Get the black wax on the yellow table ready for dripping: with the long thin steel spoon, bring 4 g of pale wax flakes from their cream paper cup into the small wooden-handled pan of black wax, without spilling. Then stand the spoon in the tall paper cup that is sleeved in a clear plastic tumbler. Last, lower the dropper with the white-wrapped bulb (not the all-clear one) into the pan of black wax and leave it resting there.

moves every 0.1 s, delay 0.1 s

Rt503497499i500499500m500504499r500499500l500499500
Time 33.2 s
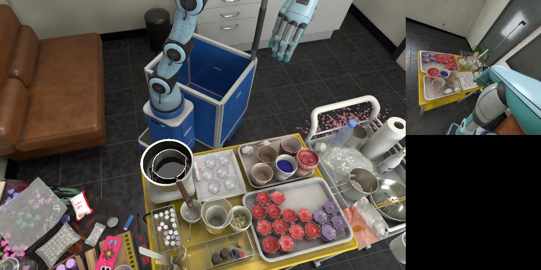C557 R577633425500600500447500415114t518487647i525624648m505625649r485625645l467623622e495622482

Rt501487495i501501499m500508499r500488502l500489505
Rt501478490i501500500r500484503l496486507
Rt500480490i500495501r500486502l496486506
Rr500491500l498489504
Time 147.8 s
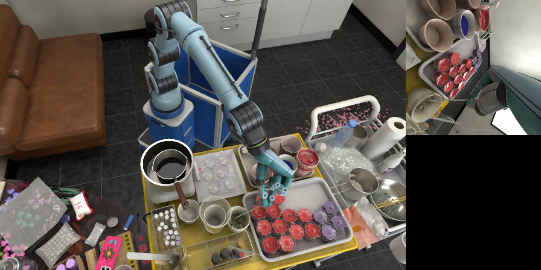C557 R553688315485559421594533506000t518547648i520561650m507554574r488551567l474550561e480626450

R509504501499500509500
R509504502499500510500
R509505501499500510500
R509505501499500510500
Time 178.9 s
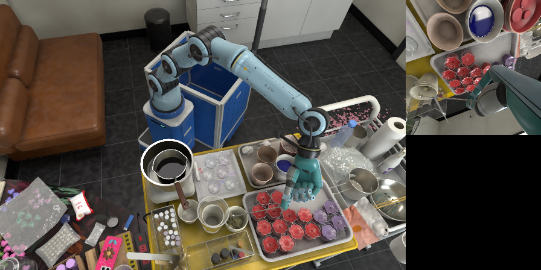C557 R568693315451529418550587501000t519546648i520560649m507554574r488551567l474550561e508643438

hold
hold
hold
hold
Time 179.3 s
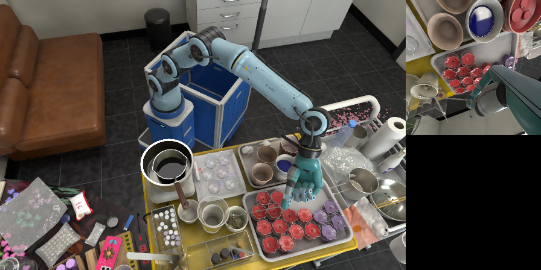C557 R568693315451529418549587502000t519546648i520560649m507554574r488551567l474550561e509644437

R505486501507498507500
R510473503514496514500
R508467512518495516500
R498469522518496514500
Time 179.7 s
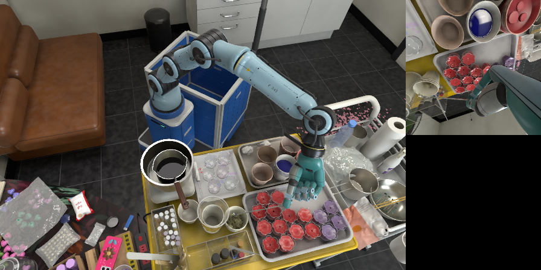C557 R569690315451531418544590507000t519546648i520560649m507554574r488551567l474550561e512647435

R485473535515497510500
R474477544511498506500
R467480550508499503500
R463482553507499502500
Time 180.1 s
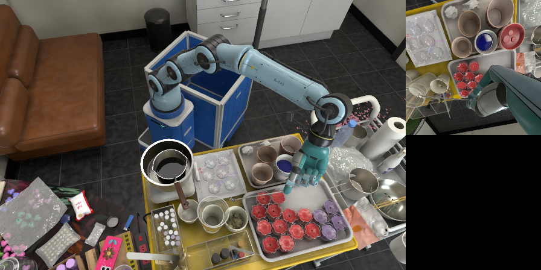C557 R566681324450538422531592525000t519546648i520560649m507554574r488551567l474550561e513647435

R462484554507499501500
R461484553507500501500
R458484547507500499500
R454486539506500498500
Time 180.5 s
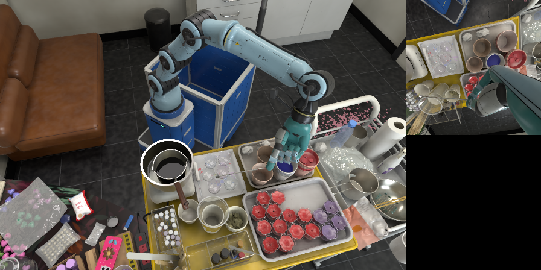C557 R554676341451542424529590532000t519546648i520560649m507554574r488551567l474550561e500633449

R447487526505500496500
R442488514503500495500
R437490504503501494500
R435490498502501493500
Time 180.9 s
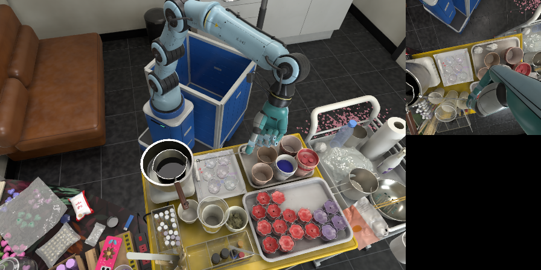C557 R538672351453548426531588536000t519546648i520560649m507554574r488551567l474550561e486624460

R448493497501500494500
R469495498
hold
R496499500
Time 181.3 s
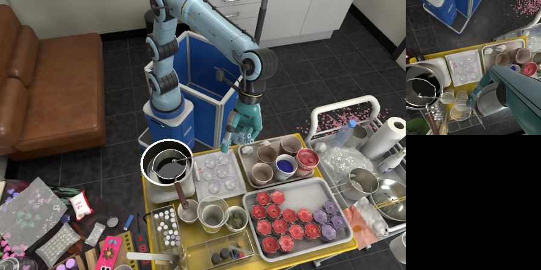C557 R521670350456552426537585537000t519546648i520560649m507554574r488551567l474550561e475620466

hold
hold
hold
R488486498499503488500
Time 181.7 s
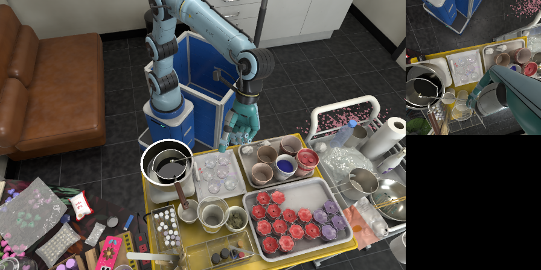C557 R520669350456552427538585537000t519546648i520560649m507554574r488551567l474550561e474620467

R476473495497506475500
R465461494495508465500
R462459494494508461500
R459461496493508460500
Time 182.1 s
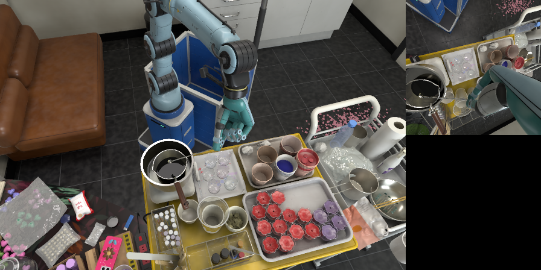C557 R515663349464558427556576533000t519546648i520560649m507554574r488551567l474550561e467618471

R456464498493508459500
R453469500493508459500
R450473501493509459500
R447479502493509459500
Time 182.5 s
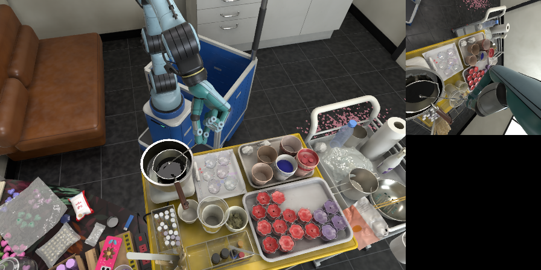C557 R503652348485565426586545523000t519546648i520560649m507554574r488551567l474550561e457615484

R444484504493509460500
R442491506493509460500
R442498507493509460500
R442505508493509460500
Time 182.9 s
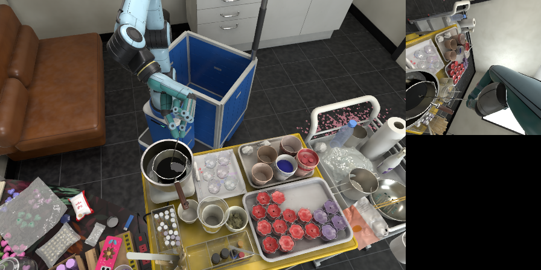C557 R486647349508562422599503512000t519546648i520560649m507554574r488551567l474550561e454615496

R443512509493510460500
R444518510493510460500
R447521510493509462500e501501493
R461517508495507473500
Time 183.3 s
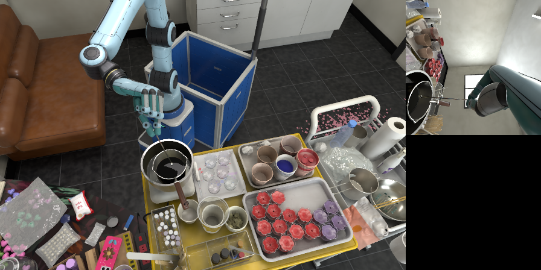C557 R469649352525549417591459504000t519546648i520560649m507554574r488551567l474550561e456616500

R478511504
R492504502499502494500
hold
R500501500
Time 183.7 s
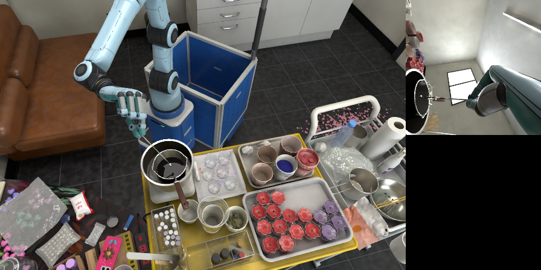C557 R459652354530539413579439501000t519546648i520560649m507554574r488551567l474550561e456616498

hold
R509493501499497506500
R523480503498491515500
R538468505497486523500
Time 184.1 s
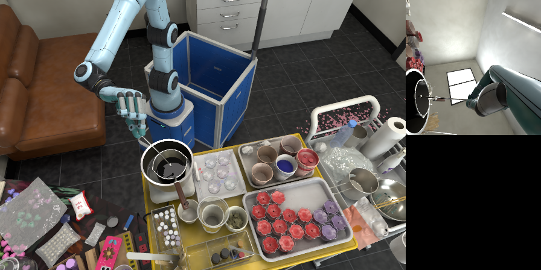C557 R460652354530539413580440501000t519546648i520560649m507554574r488551567l474550561e456616498

R547464508497483527500
R555469514496482528500
R562478522496482528500
R569486529496482528500
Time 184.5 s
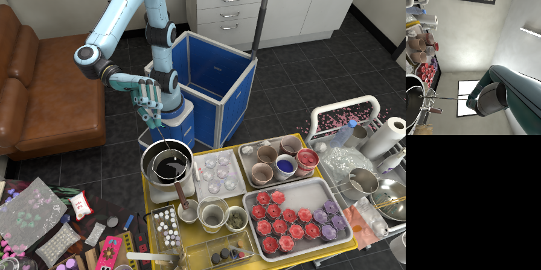C557 R474643356533544417592464517000t519546648i520560649m507554574r488551567l474550561e456616500

R573493535497483527500
R573498530497484525500
R570503517497485522500
R565508494498487519500
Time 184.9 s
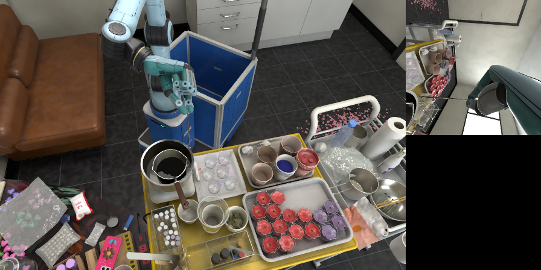C557 R497640366534551421593494536000t519546648i520560649m507554574r488551567l474550561e455616507

R560511470499490515500
R556515450499492512500
R553517438499493510500
R552518433499493509500
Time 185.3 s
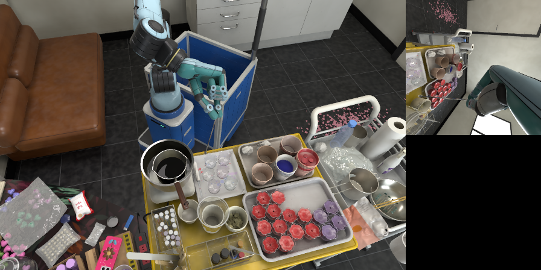C557 R516643360532556424588513546000t519546648i520560649m507554574r488551567l474550561e454615494

R551519432499493508500
R550521433498494508500
R547523436498494507500
R540528444499495506500
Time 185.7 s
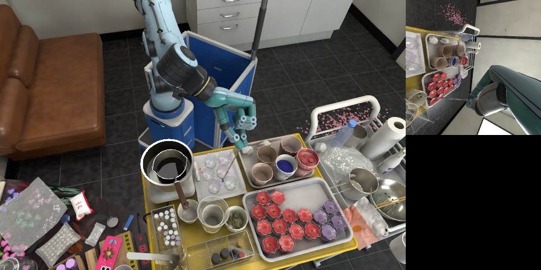C557 R533648339532559426582522553000t519546648i520560649m507554574r488551567l474550561e462618467

R529536456500497503500
R517545470501498500500
R507552483502499497500
R501547491503499496500
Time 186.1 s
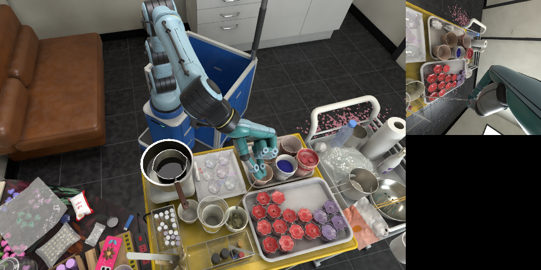C557 R544659323532561427579526556000t519546648i520560649m507554574r488551567l474550561e469625449

R498532496502500497500
hold
R499505500
hold
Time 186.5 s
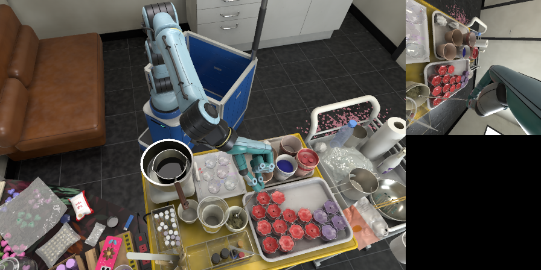C557 R544671321534561429579522557000t519546648i520560649m507554574r488551567l474550561e469626446

Rt502518493
R500502500
R501512501
R502524502499500501500
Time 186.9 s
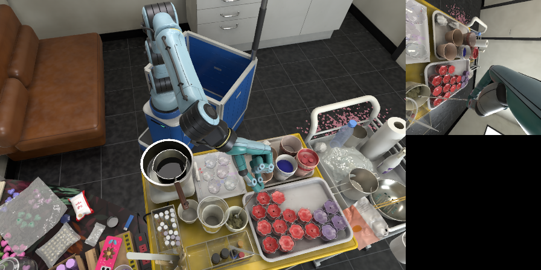C557 R544671321534561429579522557000t519546647i520560649m507554574r488551567l474550561e469626446

R503531502499500502500
R503531503499500503500
R502525502498500503500
R502519503498500503500
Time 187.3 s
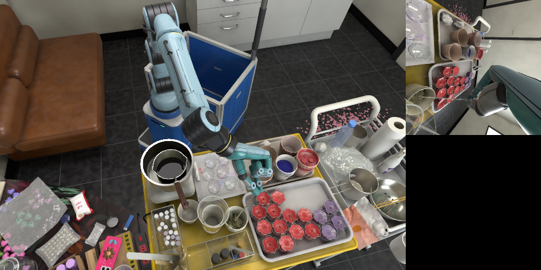C557 R544679321533561428579524557000t518546647i520560649m507554574r488551567l474550561e470626446

R502515502497500503500
R502513502497500504500
R503511502497500504500
R503508503497500504500
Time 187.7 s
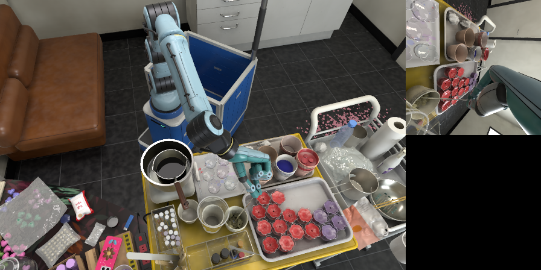C557 R545685322531560427578528556000t518546647i520560649m507554574r488551567l474550561e470626447

R504507504497500504500
R504506504496500505500
R505506504496500505500
R504506504496500505500
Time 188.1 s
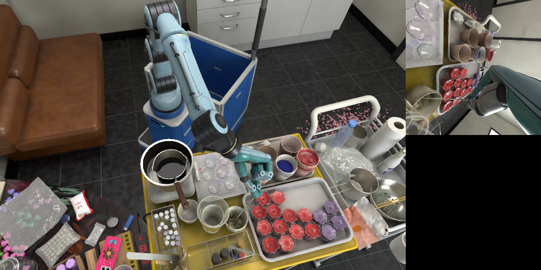C557 R546688323528559424576534555000t518546647i520560649m507554574r488551567l474550561e471626449

R504506504496500506500
R505506504496500506500
R505506504496500506500
R504506503496500506500
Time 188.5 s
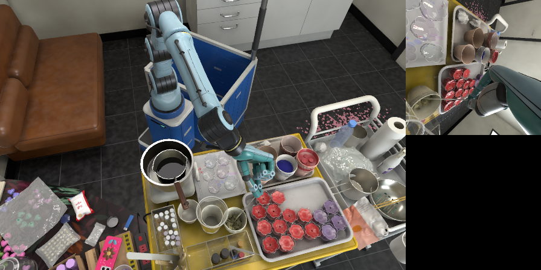C557 R548690324525557422574541553000t518546647i520560649m507554574r488551567l474550561e472625451

R504506504496500505500
R505505504495500506500
R505504504495500506500
R506503504495500506500
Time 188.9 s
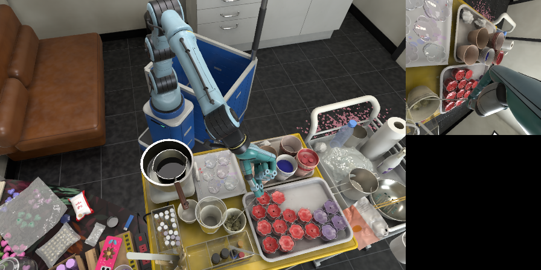C557 R549692325521555419571548551000t518546647i520560649m507554574r488551567l474550561e473625452

R506503505495500506500
R507503506495500507500
R506504506495500507500
R507504506495500507500
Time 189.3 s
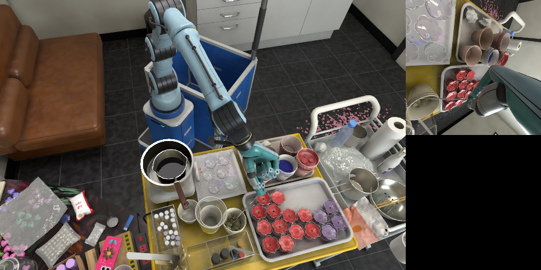C557 R550692326517551416567556548000t518546647i520560649m507554574r488551567l474550561e474625454

R507504506494500507500
R507504505494500507500
R507505506494500508500
R507505506494500508500
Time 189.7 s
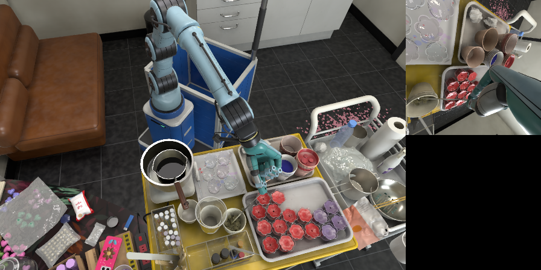C557 R553694328514547413563564544000t518546647i520560649m507554574r488551567l474550561e476624456

R509507507493500510500
R510508508491500512500
R512509509489501514500
R513507510488501515500
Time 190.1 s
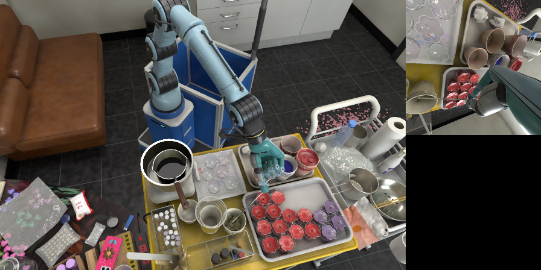C557 R555696330509541409555574539000t518546647i520560649m507554574r488551567l474550561e478624458

R513497510489500513500
R511487510491500510500
R508485507494500506500
hold
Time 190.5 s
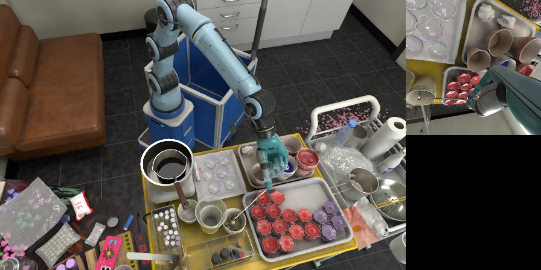C557 R559695333503531405543585529000t518546647i520560649m507554574r488551567l474550561e481624460

hold
hold
hold
hold
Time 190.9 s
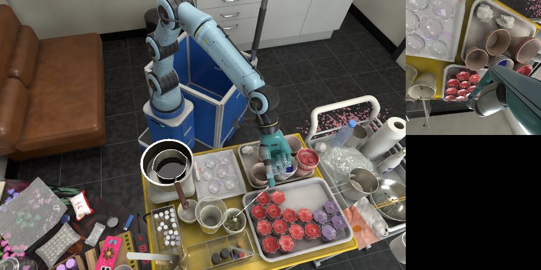C557 R560693333502528404541587527000t518546647i520560649m507554574r488551567l474550561e482624461

R509487490499510500500
R517473480498519500500
R522464475497525499500
R519461479496526499500
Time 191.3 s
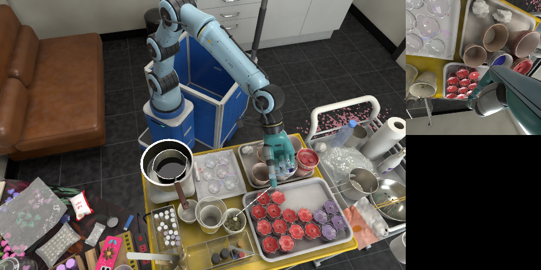C557 R562690331495528404543587523000t518546647i520560649m507554574r488551567l474550561e485626459

R510465495496522499500
R497470512497517499500
R484476532497510499500
R474482546
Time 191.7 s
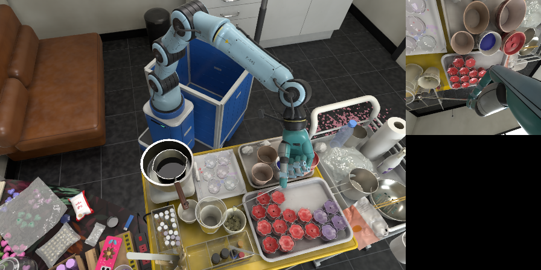C557 R564678328471525408548587509000t518546647i520560649m507554574r488551567l474550561e494630454

R469485555498502500500
R466486558
R465486559499501500500
R465486559
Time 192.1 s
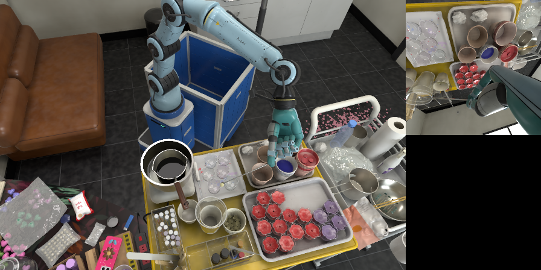C557 R555673344467523408549587504000t518546647i520560649m507554574r488551567l474550561e483623467

R462487552500501499500
R457487541500501498500
R450489523501501496500
R444490507502501495500
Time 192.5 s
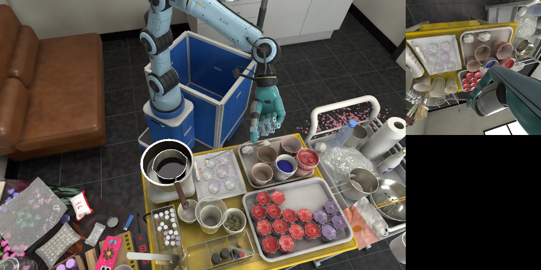C557 R543668361467522408550587503000t518546647i520560649m507554574r488551567l474550561e468618482

R440490493503501493500
R438487486503501490500
R441481485503501482500
R445475487503501475500
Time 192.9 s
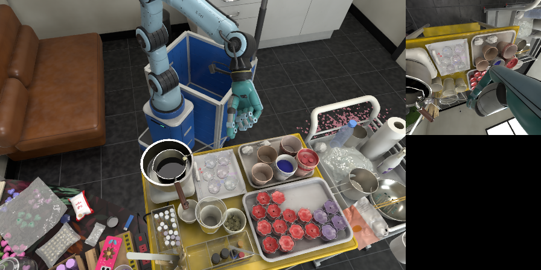C557 R525665361468527409556583505000t518546647i520560649m507554574r488551567l474550561e457616491

R451471491502501470500
R456469493502502467500
R458469495501502466500
R459472495501502466500
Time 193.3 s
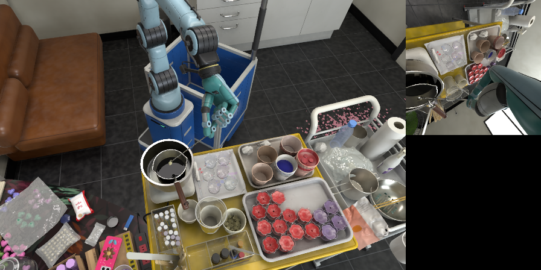C557 R508658357477538410578562507000t518546647i520560649m507554574r488551567l474550561e450616501

R459476496501502466500
R457479496501502465500
R454482496501502464500e513499511
R450487496501502462500
